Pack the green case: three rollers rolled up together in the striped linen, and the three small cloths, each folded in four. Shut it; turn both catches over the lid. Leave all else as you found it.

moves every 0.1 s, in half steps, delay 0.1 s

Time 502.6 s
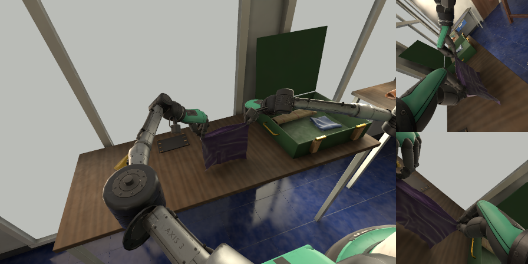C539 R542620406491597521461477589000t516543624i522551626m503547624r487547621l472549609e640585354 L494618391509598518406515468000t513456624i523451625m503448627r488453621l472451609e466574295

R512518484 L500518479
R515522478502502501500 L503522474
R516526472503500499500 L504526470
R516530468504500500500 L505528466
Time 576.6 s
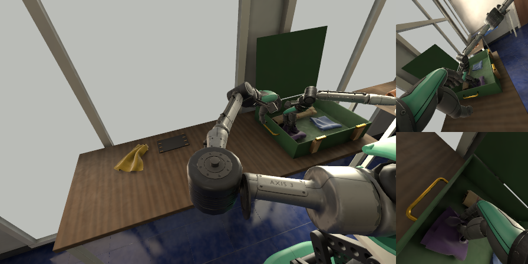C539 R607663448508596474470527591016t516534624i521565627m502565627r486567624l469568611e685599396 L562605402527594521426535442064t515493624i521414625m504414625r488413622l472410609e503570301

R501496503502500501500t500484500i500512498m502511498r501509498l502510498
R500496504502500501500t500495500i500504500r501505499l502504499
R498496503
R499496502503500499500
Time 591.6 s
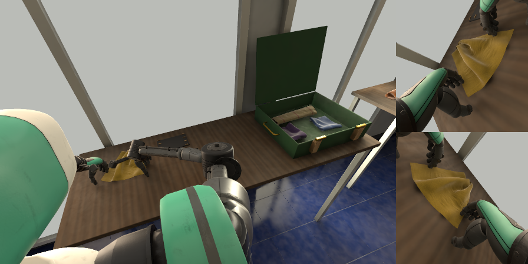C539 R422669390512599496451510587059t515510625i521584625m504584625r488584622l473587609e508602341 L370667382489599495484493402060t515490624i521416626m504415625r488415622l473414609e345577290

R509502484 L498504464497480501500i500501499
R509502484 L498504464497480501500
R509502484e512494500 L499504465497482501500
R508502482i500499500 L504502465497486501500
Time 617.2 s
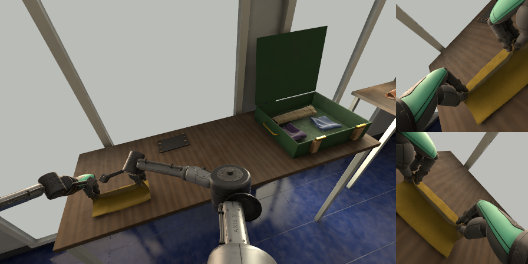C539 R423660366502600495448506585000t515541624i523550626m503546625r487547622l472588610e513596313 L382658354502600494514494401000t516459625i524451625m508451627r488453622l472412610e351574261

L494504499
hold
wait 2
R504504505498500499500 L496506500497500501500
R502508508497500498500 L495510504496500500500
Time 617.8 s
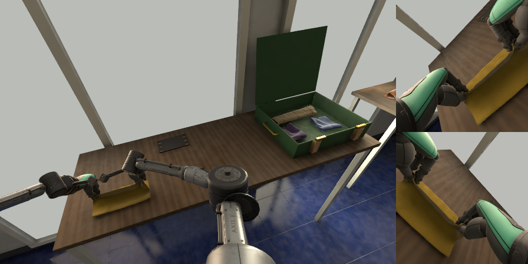C539 R423660366503600494448507585000t515541624i523550626m503546625r487547622l472588610e511596313 L382659354501600494514494401000t516459625i524451625m508451627r488453622l472412610e352574262

R500514512494500494500 L493514508491500499500
R499518513494500494500 L491516511490502501500
R498518515494498494500 L492518514490502501500
R500518516494498494500 L492518514491500499500
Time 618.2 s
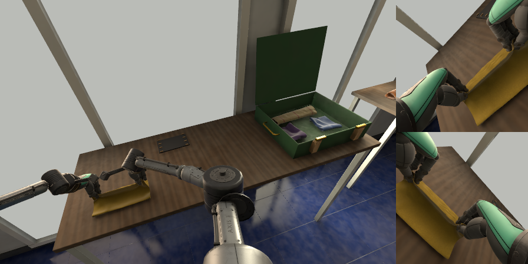C539 R422662368505599490448511585000t515541624i523550626m503546625r487547622l472588610e508597313 L381661356502599489514489402000t516459624i524451625m508451627r488453622l472412610e354576264

R499516513494500494500 L494516510493500500500
R500514512496500495500 L493514508496500500500
R501512510498500496500 L493512505496500500500
R500508507 L494510503
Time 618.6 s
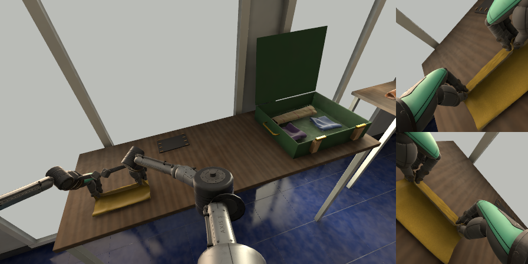C539 R421665371508599486448516584000t515541624i523550626m503546625r487547622l472588610e501597313 L381664358503599484513484402000t516459624i524451625m508451627r488453622l472412610e358580267

R502504504499500497500
hold
hold
Rt504527487m502494496 Lt503472487
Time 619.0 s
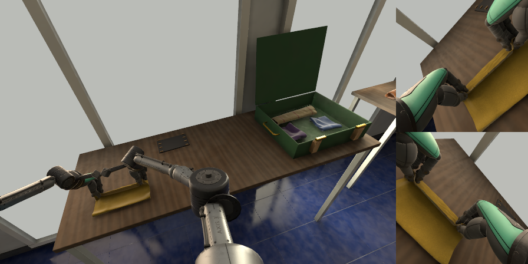C539 R421666371509598485448517584000t515541624i523550626m503546625r487547622l472588610e500597312 L381665359503599483513483402000t516459624i524451625m508451627r488453622l472412610e359581268

Rt502515493i498492497m501502499r499508501l500502499 Lt501484492i497506497m497502496r499492501l500498499
Rt501492500i500513501m500519502r499522502l500496500 L496500500t500508499i499488501m497486499r498478502l501505501
Rt500475500i499522500m500526501r498530501l501490501 Lt500526500i499473500m498476500r499474501l501509500
R503500502500500500500t500471501i499525499m501527500r500521500l501495499 Lt500530501i500473499m499472500r499478499l500504499
R500500500t499480501i498518499m502516499r501509499l500501498 Lt500521501i498481499m499484499r500487499l500499499
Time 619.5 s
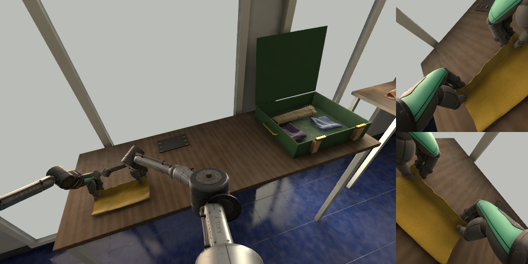C539 R422666371509598485448517584025t515527624i522566626m503567626r486572623l473579612e500597312 L380665359503599483513483402025t515473624i523433626m505432627r487430623l473420611e359581268

Rt500493500i499509499m501508499r502505498 Lt500508500m499493499r501493499l500497499
Rr501504499 Lt500501500i499499500
hold
hold
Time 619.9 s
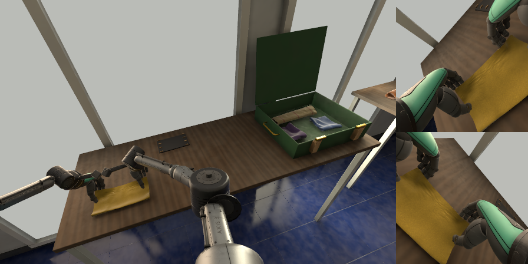C539 R422666371509598485448517584050t515514624i521579625m504579625r488579622l472582609e500597312 L380665359503599483513483402050t515486624i521420625m504421626r487420622l473418610e359581268

hold
R500498500
hold
R499498502 L499498502
R499498502
R499496502 L501498503
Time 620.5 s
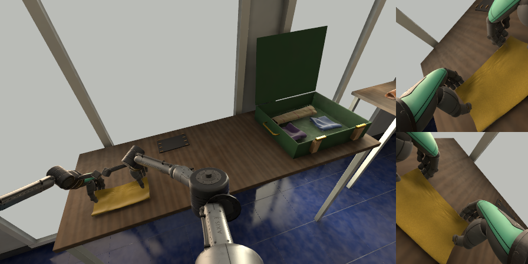C539 R421666372509598485448517584050t515514624i521579625m504579625r488580622l472582609e500597312 L380665359503598483513483402050t515486624i521421625m504421626r488420622l473418609e359581268

hold
L499496502
R502498501
R499498502 L499496502
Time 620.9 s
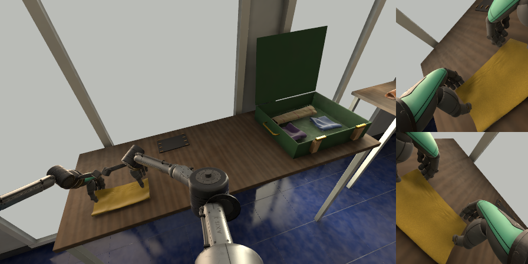C539 R421666372509598485448517584050t515514624i521579625m504579625r488580622l472582609e500597312 L380664359503598483513483402050t515486624i521421625m504421626r488420622l473418609e359581268

hold
R500498500
R502498501 L500498500
hold
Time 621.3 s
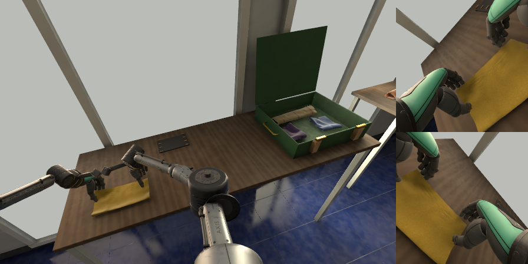C539 R422665372509598485448517584050t515514624i521579625m504579625r488580622l472582609e500597312 L380664359503598483513483402050t515486624i521421625m504421626r488420622l473418609e359581268

hold
hold
R498486499503498502500t500497500i500502500m500503500r500502500l500502500 L496490502t500502500i500497500m500497500r500498500l500498500
R499472497505496503500t500492500i500508500m500508500r500508500l500508500e519486506 L494480506t500508500i500492500m500492500r500493500l500495500
R498458496509492508500t500487500i500513500m500513500r500513500l501509499e529480510 L490466506t500507500
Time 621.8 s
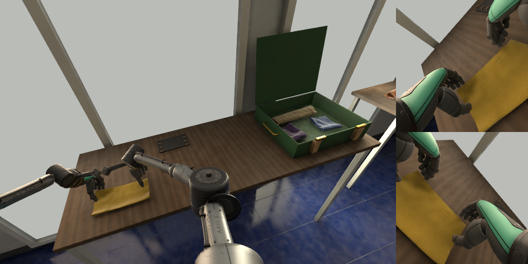C539 R421663372508599487447515583056t515511624i521582625m504583625r488583622l472586610e501596313 L379662360503599483513483402056t515488624i521418625m504417626r487417622l473415609e359580268

R495454493509486508500t500484500i500516500m500516500r500516500l501510497 L488458498
R488466489509476508500t500483499i500517499m500517500r500514499l501510496 L484454488l500498500
R484486484504470505500t500486498i500513499m500514500r500512500l499513494 L483460481502502501500e472468477
R482502483502466504500m500508500r500509500 L481472468506506501500e462468469
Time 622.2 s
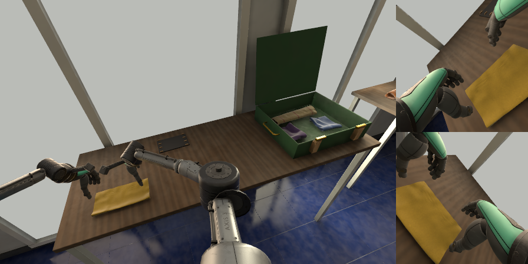C539 R420657371505600494437508577094t515493624i521602625m504601625r487600622l473597606e506594314 L377655359502599483513483402065t515493624i521413625m504413626r487413622l472411609e357577266

R482504483502466504500r500505500 L483482458509508501500
R482506483501466505500t500499500 L485490450510508499500
R483506481501466503500 L488492449510508499500
R483506481501466503500 L486494448512508500500
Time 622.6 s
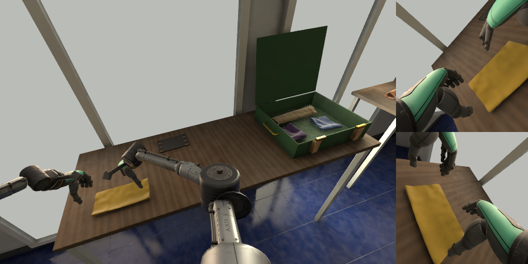C539 R416658368504600496420505560096t515487623i521606624m504606625r487607622l472604602e506595313 L373652351501599490508490401065t515493624i521413625m504413626r487413622l472411609e348571258

R483506481501466503500 L485492450512508500500
R484506484500466504500 L485494450510508499500
R482506483502466504500 L487492451510510499500
R482506483502466504500 L488492449512510500500
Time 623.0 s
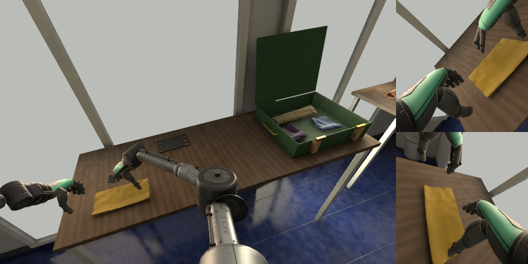C539 R412659364502600497407503537096t515488623i521606624m504606625r487607622l472604602e504598312 L370650340501600499502499400065t515493624i521413625m504413626r487413622l472411609e338570244

R483508481501466503500 L488492449512508500500
R483506481501466503500 L486494448512508500500e475502439
R482506483502466504500 L485494450510508499500e477500436
R482506483502466504500 L487494451510510499500e479504433
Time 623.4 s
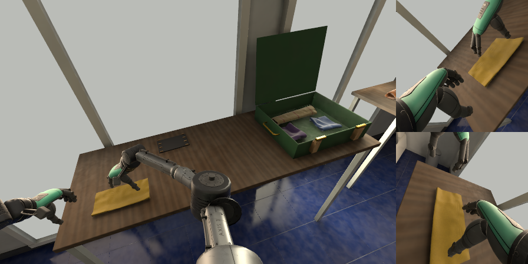C539 R408661360501600499401501514096t515488623i521606624m504606625r487607622l472604602e499600312 L367649330501600508496508400065t515493624i521413625m504413626r487413622l472411609e332571231

R482506483501468503500 L487494451512510500500e484508435
R484506484501470503500 L489494455512508500500
R487504486501474503500 L490494462510506499500
R491504488501480503500 L492498470505504499500
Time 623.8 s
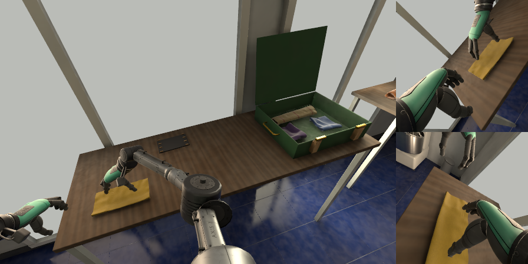C539 R405662357499600500400499494096t515488623i521606624m504606625r487607622l472604602e495601310 L365648323501599515491515402065t515493624i521413625m504413626r487413622l472411609e329572221

R492502493501486503500 L494498478503504499500
R497502498500492500500
hold
hold
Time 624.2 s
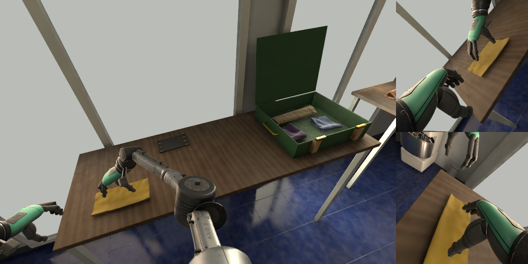C539 R404662356498600500401498485096t515488623i521606624m504606625r487607622l472604602e491601310 L364647319502599517489517402065t515493624i521413625m504413626r487413622l472411609e329573214

L500498500
L500498500502500501500
hold
hold
hold
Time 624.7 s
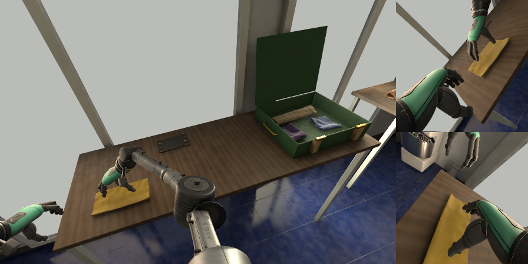C539 R404662356498600500401498486096t515488623i521606624m504606625r487607622l472604602e491601310 L364647319502598517488518402065t515493624i521413625m504413626r487413622l472411609e329573214

R500502500
R500506500
R501512498
R501516498
R500518500
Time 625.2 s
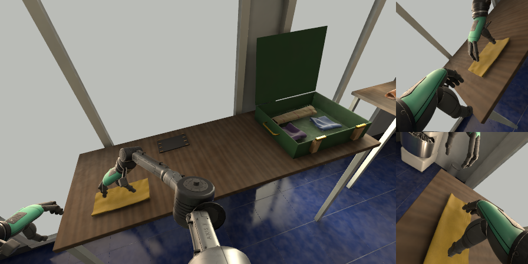C539 R404664356498600500401498486096t515488623i521606624m504606625r487607622l472604602e490602309 L364647319502598517488518402065t515493624i521413625m504413626r487413622l472411609e329573214

R500516500
R500516500
R498516499
R500516500
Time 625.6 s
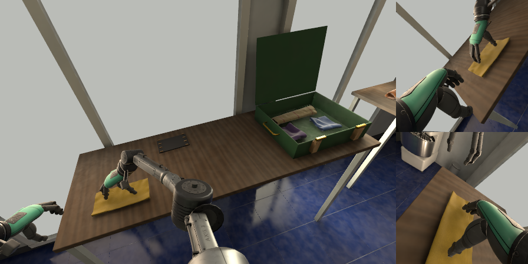C539 R404668356498600499401498486096t515488623i521606624m504606625r487607622l472604602e488603308 L364647319502598517488517402065t515493624i521413625m504413626r487413622l472411609e329573214

R500512500
R500508500
R500506500
hold
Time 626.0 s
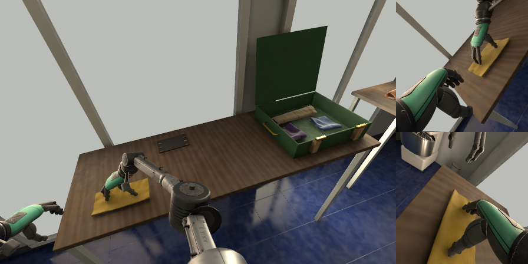C539 R404670356498600500401498486096t515488623i521606624m504606625r487607622l472604602e488604308 L364647319502598517488518402065t515493624i521413625m504413626r487413622l472411609e329573214

hold
R503502499500504500500
R505502499500510500500
R508500498500516500500
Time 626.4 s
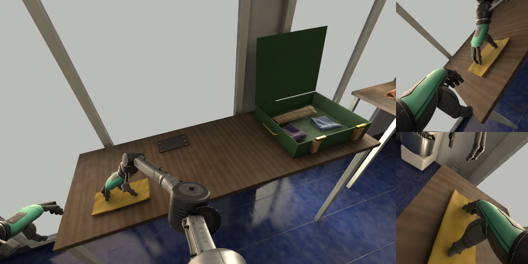C539 R404670356498600500401498486096t515488623i521606624m504607625r487607622l472604602e488604308 L364647319502598517488518402065t515493624i521413625m504413626r487413622l472411609e329573214

R510500499500522500500e541500509
R511500497500524500500m500499500
R510500499500524500500t501500500
R508500498499522502500
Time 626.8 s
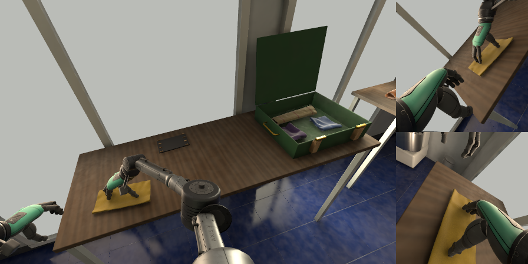C539 R406670356499600500400499502096t514488623i521606624m504607625r487607622l472604602e497604309 L364647319502598517488518402065t515493624i521413625m504413626r487413622l472411609e329573214

R510500499499524502500
R511500497500524500500
R511500497500524500500
R511500497500522500500t501501500
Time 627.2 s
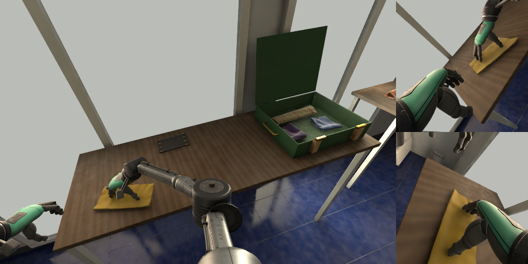C539 R408670355498600500401498517096t515488623i521606624m504606625r487607622l472604602e502604310 L364647319502598517488518402065t515493624i521413625m504413626r487413622l472411609e329573214

R511500497500524500500
R509500496500524500500
R509500496500524500500
R511500497500522500500
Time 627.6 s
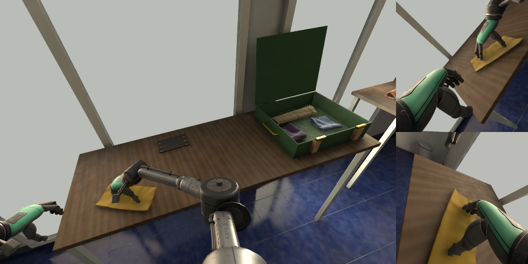C539 R410670355498600500405498532096t515489623i521606624m504606625r487607622l472604602e507604310 L364647319502598517488518402065t515493624i521413625m504413626r487413622l472411609e329573214

R511500497500522500500t501499500
R511500497500524500500
R512500495500524500500
R512500495500524500500e513498501
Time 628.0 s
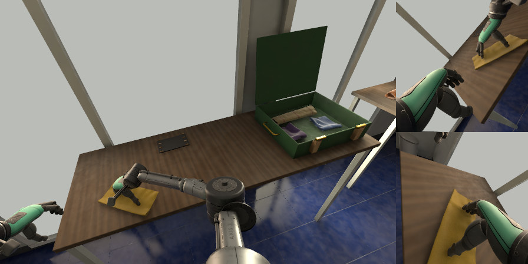C539 R412670354498600501412498547096t516488623i521606624m504606625r487607622l472604602e510604310 L364647319502598517488518402065t515493624i521413625m504413626r487413622l472411609e329573214

R510500494500524500500t500501500
R509500496500524500500
R510500494500522500500t500502500
R512500495500522500500
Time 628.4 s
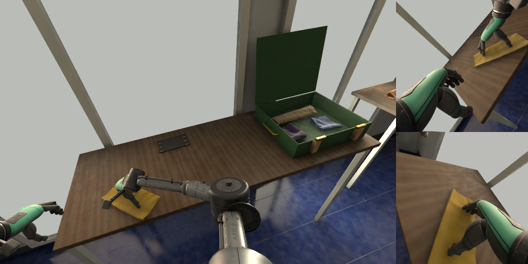C539 R414670353498600501421498561096t516488623i521606624m504606625r487607622l472604602e512604310 L364647319502598517488517402065t515493624i521413625m504413626r487413622l472411609e329573214

R512500495500524500500t500502500
R510500494500524500500t500502500
R510500494501524498500
R512500495501522498500
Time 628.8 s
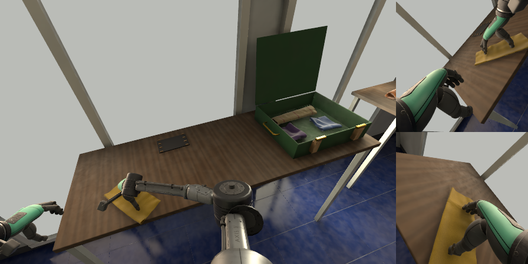C539 R416670352498600501433498575096t515492623i521606624m504606625r487607622l472604602e514606309 L364647319502598517488518402065t515493624i521413625m504413626r487413622l472411609e329573214

R510500494500522500500
R510502494500524500500t501501500
R510500494500524500500
R510500494498524499500t501500500
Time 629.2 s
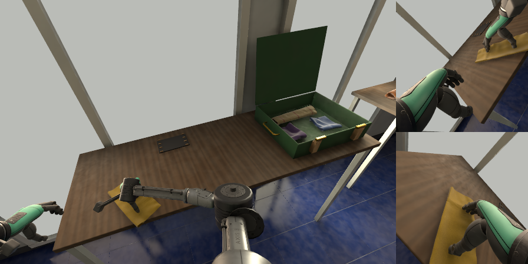C539 R418670351499600502447498585096t515492623i521606624m504606625r487607622l472604602e514608308 L364647319502598517488518402065t515493624i521413625m504413626r487413622l472411609e329573214

R513502494498522499500
R511502493500522500500e497502498
R511500493500524500500t499497500
R510500494501524498500
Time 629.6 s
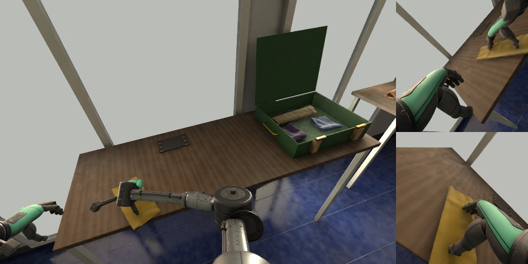C539 R420670350499600501459498591096t516492623i521606624m504607625r487607622l472604602e514609307 L364647319502598517488518402065t515493624i521413625m504413626r487413622l472411609e329573214

R511502493500524500500t499497500
R510500494500524500500t500499500
R512500495498524499500t500501500
R510502494498522499500t501501500
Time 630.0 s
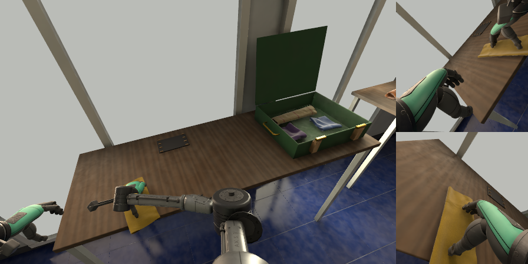C539 R423670349499600502477498597096t515489623i521606624m504606625r487607622l472604602e513611306 L364647319502598517488517402065t515493624i521413625m504413626r487413622l472411609e329573214

R513502494500522500500t501501500
R511502493501522498500t500499500
R510500494501520498500
R505500496500514500500t500498499
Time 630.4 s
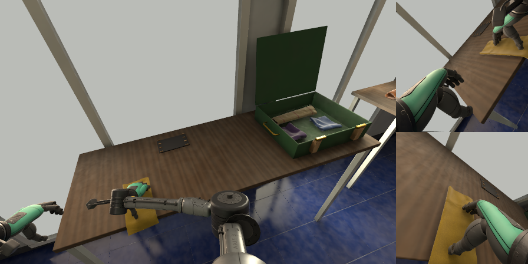C539 R425670348500600502492498600096t515490623i521606624m504606625r487607622l472604602e511612305 L364647319502598517488518402065t515493624i521413625m504413626r487413622l472411609e329573214

R504502498500510500500t500499499
Rt500501499
R503500499t501503501
Rt501503501
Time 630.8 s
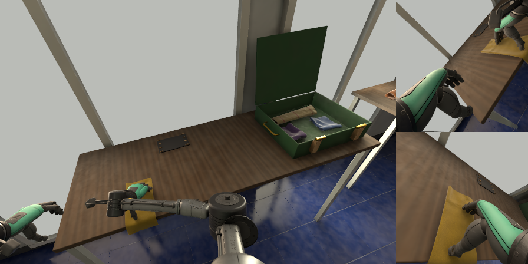C539 R426670347500600502498498600096t515490622i521606624m504606625r487607622l472604602e511613305 L364647319502598517488518402065t515493624i521413625m504413626r487413622l472411609e329573214

hold
hold
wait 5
Rm500500501
hold
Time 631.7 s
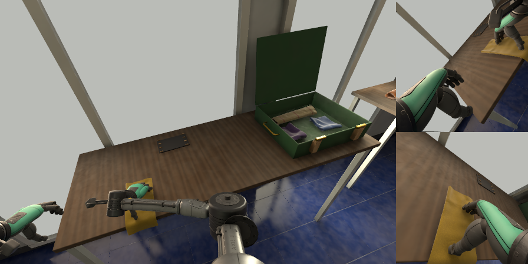C539 R426670347500600502498498600096t516492623i521606624m504606626r487607622l472604602e511613305 L364647319502598517488518402065t515493624i521413625m504413626r487413622l472411609e329573214

hold
R500502500
Rm499501499
Rt500501500
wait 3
Rm500499500
hold
Rm501499500
Rt500501500
hold
Rm500500501
hold
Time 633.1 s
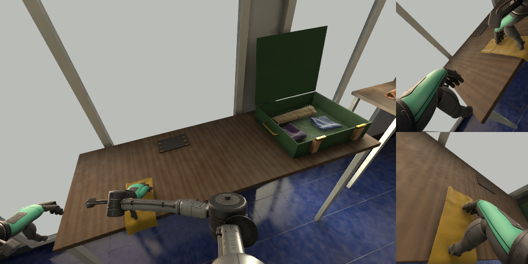C539 R426670347500600502498498600096t516492623i521606624m504607626r487607622l472604602e511613305 L364647319502598517488518402065t515493624i521413625m504413626r487413622l472411609e329573214

hold
hold
Rt499500501
hold
Rm500499500
Rt500501500
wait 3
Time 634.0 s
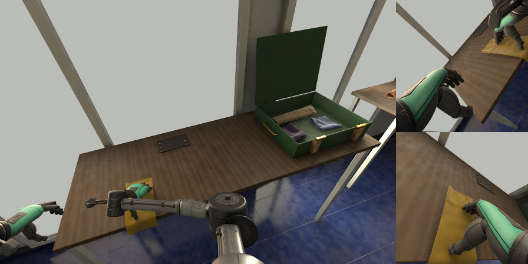C539 R426670347500600502498498600096t515492623i521606624m504606625r487607622l472604602e511613305 L364647319502598517488518402065t515493624i521413625m504413626r487413622l472411609e329573214

hold
hold
hold
hold
hold
hold
Rm500500499
hold
hold
hold
Rm500500501
Rt501500500
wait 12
R500492500500498500500t500509502i500491501m500495500r500495500l500496502
R501484498500496500500t499508502m500489500r500489500l500492504
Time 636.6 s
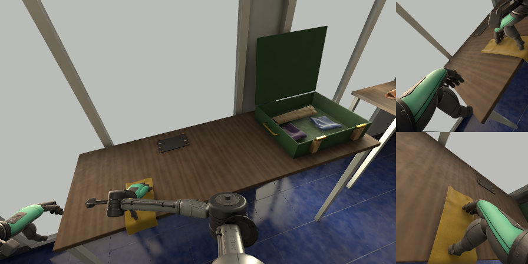C539 R426670347500600502498498600096t516491623i521606624m504607625r487607622l472604602e511613305 L364647319502598517488518402065t515493624i521413625m504413626r487413622l472411609e329573214

R505474491502494501500t499506501i500493501m500489500r500489500l500496502e514486508
R508472482502492501500i500496500m500495500r500496500l500498501
R512476470504490500500t500504500m501500500r500495500l500498501
R515486462506488501500t500514501i500492501m500498500r500495500l500497501
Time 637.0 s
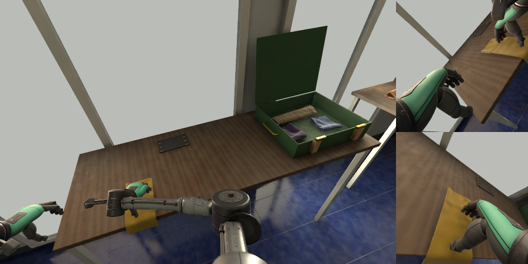C539 R427665345499600503493497600081t515499625i521595625m504596625r488596622l473595607e515611306 L364647319502598517488517402065t515493624i521413625m504413626r487413622l472411609e329573214

R517494459507488500500t500499500i501500500m500498500r500499500l500501500
R517496459507490500500i500502500r500502500
R517498459509490501500
R518500457512488502500
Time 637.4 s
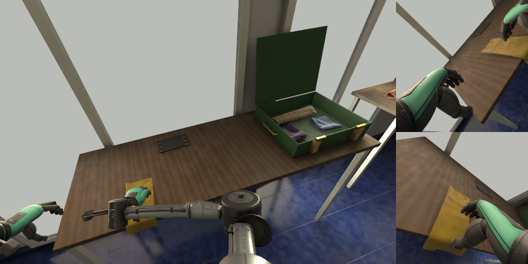C539 R430664338499600508486492599076t515502625i521593626m504594625r488594622l472595607e520611305 L364647319502598517488518402065t515493624i521413625m504413626r487413622l472411609e329573214

R518504457519488504500
R517508459523488504500e529506489
R514516464528490507500e524510486
R510518471533490510500e519514483
